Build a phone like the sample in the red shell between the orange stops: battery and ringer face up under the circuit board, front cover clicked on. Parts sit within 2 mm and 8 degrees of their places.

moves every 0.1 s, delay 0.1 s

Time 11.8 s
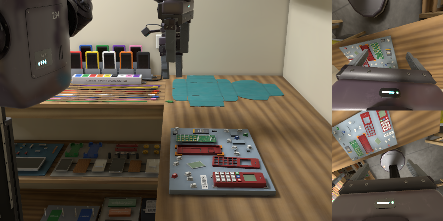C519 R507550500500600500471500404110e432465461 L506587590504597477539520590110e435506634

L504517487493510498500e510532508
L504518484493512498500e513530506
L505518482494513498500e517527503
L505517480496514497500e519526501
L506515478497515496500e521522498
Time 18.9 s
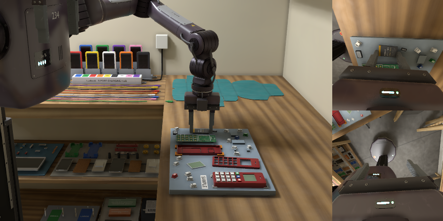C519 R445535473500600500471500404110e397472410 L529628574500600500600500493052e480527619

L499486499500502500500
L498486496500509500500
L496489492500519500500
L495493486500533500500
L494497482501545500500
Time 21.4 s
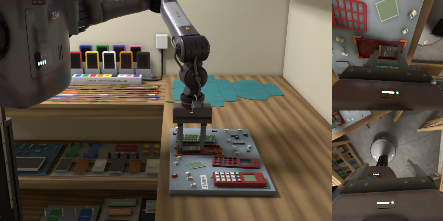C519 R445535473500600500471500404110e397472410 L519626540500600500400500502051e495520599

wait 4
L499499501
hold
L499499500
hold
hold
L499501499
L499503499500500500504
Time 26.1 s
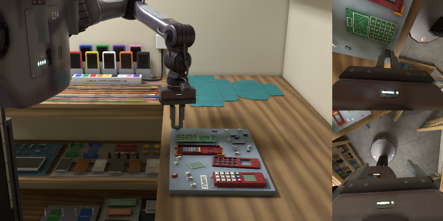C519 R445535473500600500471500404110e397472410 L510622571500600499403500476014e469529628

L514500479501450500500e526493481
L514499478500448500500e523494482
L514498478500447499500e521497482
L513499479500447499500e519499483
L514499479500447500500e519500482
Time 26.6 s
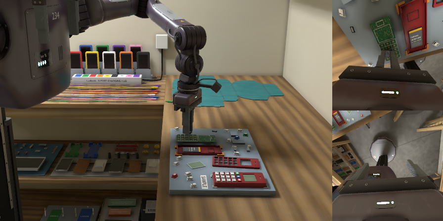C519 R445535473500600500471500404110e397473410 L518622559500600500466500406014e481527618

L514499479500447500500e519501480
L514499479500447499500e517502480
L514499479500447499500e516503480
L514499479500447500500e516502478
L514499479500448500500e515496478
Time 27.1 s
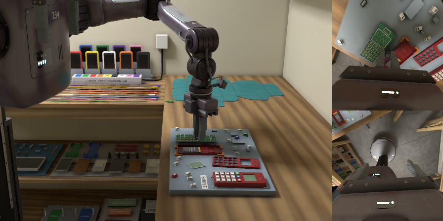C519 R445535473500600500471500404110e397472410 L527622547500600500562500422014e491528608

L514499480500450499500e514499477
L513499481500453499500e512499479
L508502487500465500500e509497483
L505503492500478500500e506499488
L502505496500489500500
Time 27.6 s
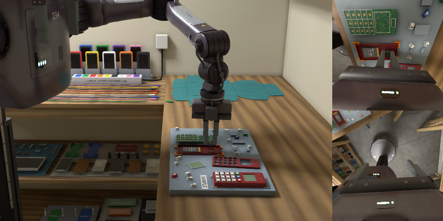C519 R445535473500600500471500404110e397473410 L533623538500600500600500492014e497526597

L499508499
L499507500
L499505500
hold
hold
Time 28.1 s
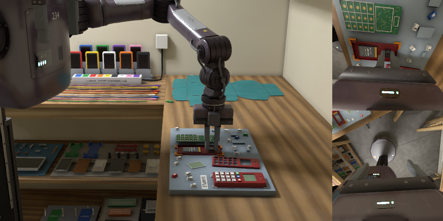C519 R445535473500600500471500404110e397473410 L534626537500600500600500498014e499528595

hold
L499501500
L499502500500499500505
hold
hold
hold
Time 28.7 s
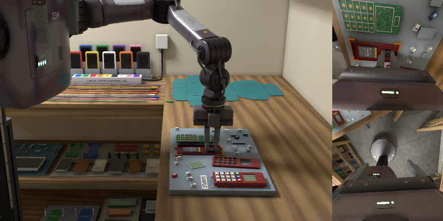C519 R445535473500600500471500404110e397473410 L534627537500600500600500499015e499528595

hold
L499493500
L499487500500502500540
L496486504500510500500
L493489510500520500500
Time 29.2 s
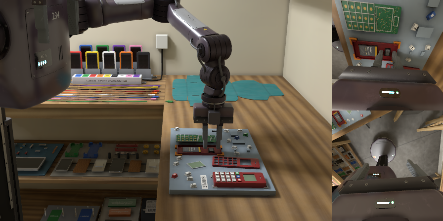C519 R445535473500600500471500404110e397473410 L534624537500600500600500497033e498527595

L490494517500535500500
L487498522500549500500e489492518
L485500525500554500500e487491519
L485499526500555500500e485493521
L486499525500554500500e484495521
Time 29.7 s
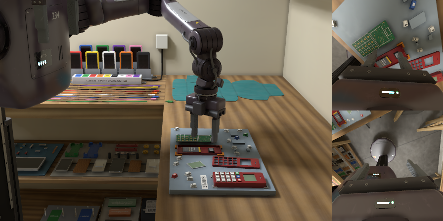C519 R445535473500600500471500404110e397473410 L528622547500600500573500431059e493523605

L487499522500550500500e485496518
L489499516500538500500
L493499510500524500500
L497500505500512500500
hold
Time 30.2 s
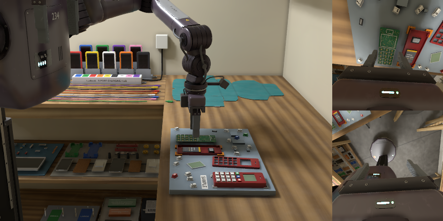C519 R445535473500600500471500404110e397473410 L523622558500600500501500400059e485522614

hold
hold
L498505499
L498510499
L499510500
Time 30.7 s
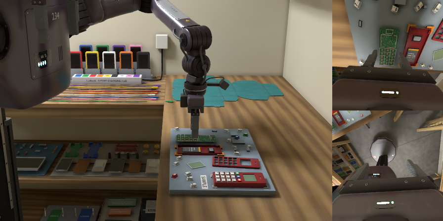C519 R445535473500600500471500404110e397473410 L522623558500600500498500400059e485522614

L500506500
L499503500
hold
hold
L499499499500500500491
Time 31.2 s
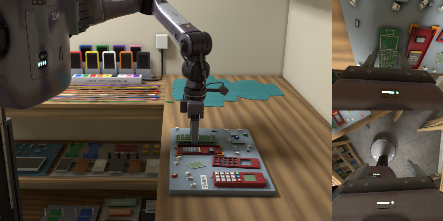C519 R445535473500600500471500404110e397473410 L522626558500600500498500400059e486524613

hold
hold
hold
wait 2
L499498500
L499493500500500500496
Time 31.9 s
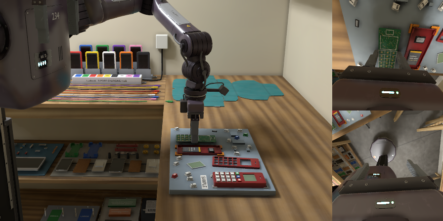C519 R445535473500600500471500404110e397473410 L522626558500600500498500400054e486524613

L499489498
L499489489
L500492479
L501496465
L502499456
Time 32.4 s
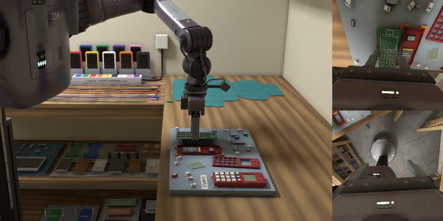C519 R445535473500600500471500404110e397473410 L523622552500600500498500400054e488522611

L501501462
L500503476
L499505490
L499506498
hold
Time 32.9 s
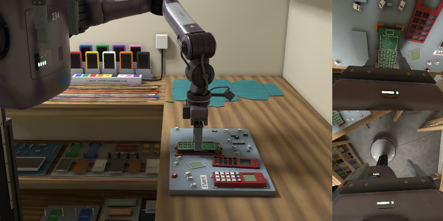C519 R445535473500600500471500404110e397473410 L523624537500600500498500400054e496522598

hold
hold
hold
L499500499497500498500
L499501499495500497500
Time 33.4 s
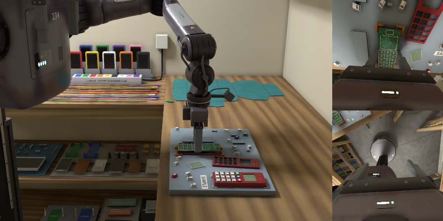C519 R445535473500600500471500404110e397473410 L524625538500600500498500400054e496523598

L499501500
L499501500499500500500
L499501500
L497500501
L497500502
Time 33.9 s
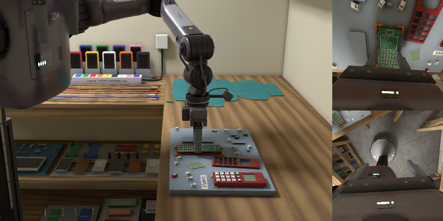C519 R445535473500600500471500404110e397473410 L523626537502600495498495400054e495524601

L497500502501500500500
L497501502503500501500
L498502501505500502500
L498501500
L499500499
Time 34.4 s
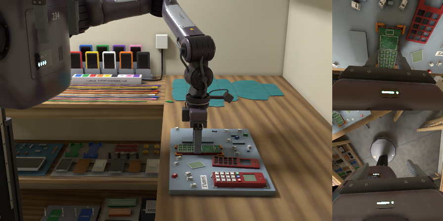C519 R445535473500600500471500404110e397473410 L523626538500600500498500400054e496524599

hold
hold
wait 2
L499499499500500500510
L499499499500500500504
hold
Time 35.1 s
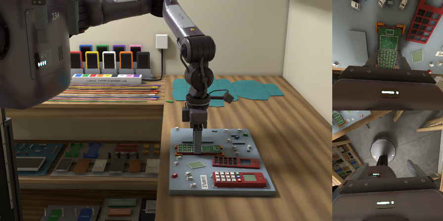C519 R445535473500600500471500404110e397473410 L523626538500600500498500400054e497524598

hold
hold
hold
L499497500
L499491500
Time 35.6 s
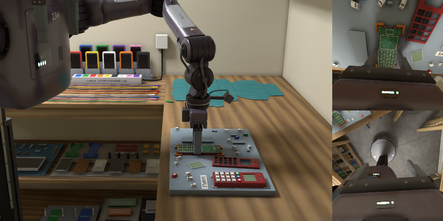C519 R445535473500600500471500404110e397473410 L523626538500600500498500400058e497524598

L501488505500501500460
L505490513500502500460
L510494525500504500470
L515497538500506500500
L519499547500508500500e486499520
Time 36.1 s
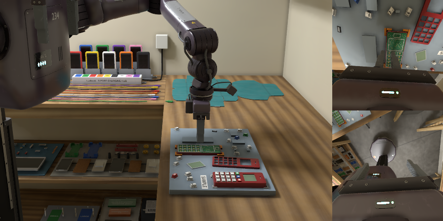C519 R445535473500600500471500404110e397473410 L526622543500600500495500400018e494522603

L520499549500508500500e485498520
L519499548500508500500e487500516
L519499546501508500500e490501512
L516499537501507499500e494503507
L510499525500505499500e496506505
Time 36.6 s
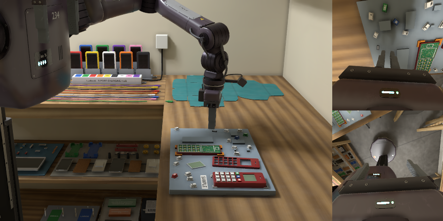C519 R445535473500600500471500404110e397472410 L538622572500600500478500402014e486522613

L505499514e498506503
Le500503501
L499499500
hold
hold
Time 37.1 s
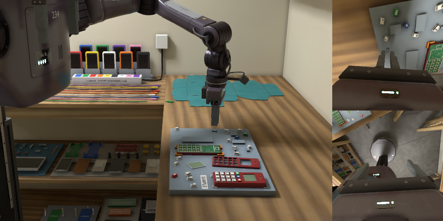C519 R445535473500600500471500404110e397472410 L541622577500600500475500403014e484524616

hold
L499503500
L499507500
L498510499
L499510499
L499508499
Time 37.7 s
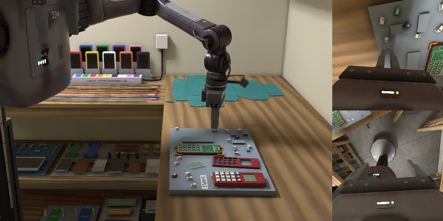C519 R445535473500600500471500404110e397472410 L541625577500600500475500403014e484525615

L498506499500500500494
hold
hold
L499499500
hold
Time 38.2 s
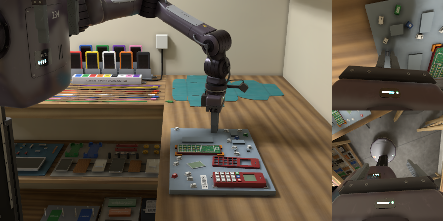C519 R445535473500600500471500404110e397472410 L540628577500600500475500403014e485526615

hold
L499499500500500500497
hold
L499498499
L499492499
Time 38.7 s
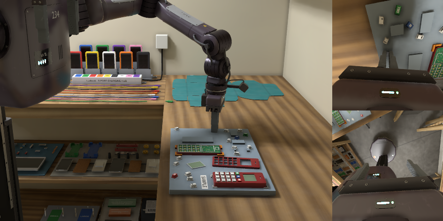C519 R445535473500600500471500404110e397472410 L541628578500600500475500403007e485526615

L499486498501499500500
L499486493500492500500
L498489485500482500500
L497494474500468500500
L497497465500456500500
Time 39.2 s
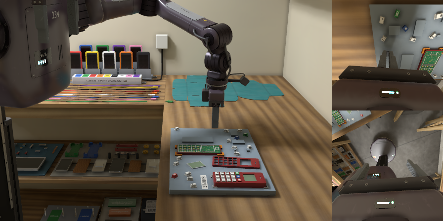C519 R445535473500600500471500404110e397472410 L540623573500600500496500400007e485525614

L497499462500451500500e515502482
L497499461501450500500e517501478
L496498461500450500500e516503478
L496499462500450500500
L497499463500450500500
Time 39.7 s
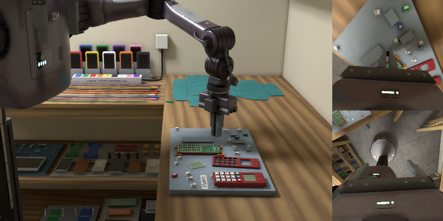C519 R445535473500600500471500404110e397473410 L539622552500600500578500437007e493526605

L497500465500454500500e514500475
L497501474500466500500e510496481
L499502484500479500500
L499504493500489500500
L499505498
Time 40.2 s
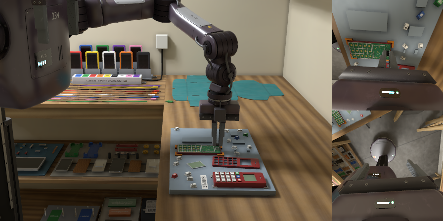C519 R445535473500600500471500404110e397473410 L538623537500600500600500497007e499528594

hold
L499501501
hold
hold
L498501499
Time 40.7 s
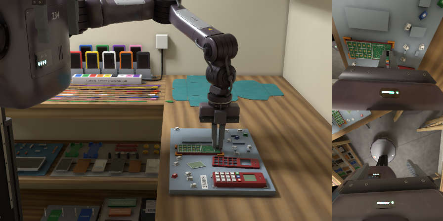C519 R445535473500600500471500404110e397473410 L538625537500600500600500498007e499529594

L498502499500500500505
hold
hold
hold
hold
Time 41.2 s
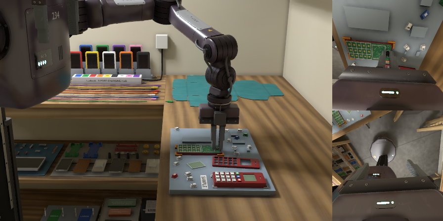C519 R445535473500600500471500404110e397473410 L538626537500600500600500498012e499529593

hold
hold
L499495500
L498490499500500499536
L494490493500497499500
L488492485500493500500e503495492
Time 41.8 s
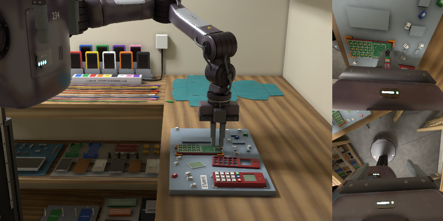C519 R445535473500600500471500404110e397472410 L538623537500600500600500499012e499528594

L481495474500487501500e506493485
L475498465500482500500e508497479
L472500462500481500500e508496477
L473500464500482500500e508497473
L480499473500486500500e506500479
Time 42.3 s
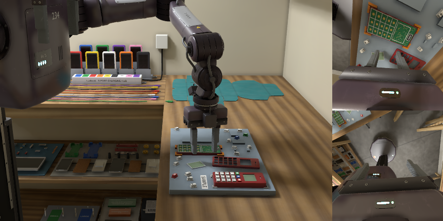C519 R445535473500600500471500404110e397473410 L526622520500600500596500528048e502525586

L487499484500491500500e503500489
L493500493
L498499499
L500498500499500500500
hold
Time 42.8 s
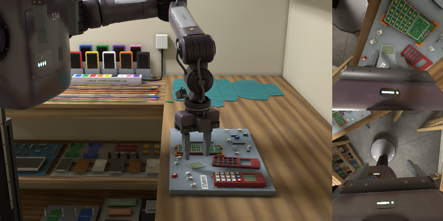C519 R445535473500600500471500404110e396473410 L521622514500600500592500539048e503525579

L499500501
L499504501
L499508500
L499511500500499500500
L499511500
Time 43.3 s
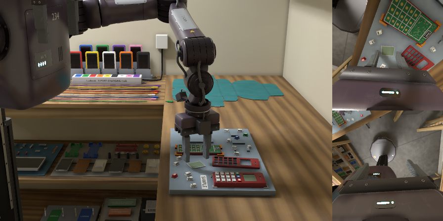C519 R445535473500600500471500404110e396473410 L521624514500600500592500539048e504526580

L500508500
L499506500500500500491
hold
L499500501
hold
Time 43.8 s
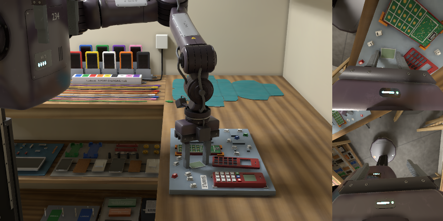C519 R445535473500600500471500404110e396473410 L521628514500600500592500540043e504529579

L499498500
L499492500
L500487501500502500500
L501487504500510500500
L502489508500520500500
